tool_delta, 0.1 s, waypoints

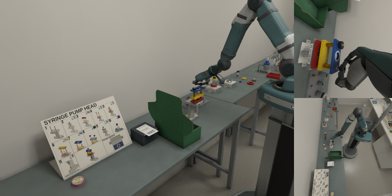R 330 517 1399, 8 76 64, -99 1 12, 10, tips 17 28 107, 18 63 108, 6 45 62. Base. Camera 763, -2 39 92, 100 4 0

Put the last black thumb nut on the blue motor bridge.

R505500505500501501490t501501498i500495498m500500500
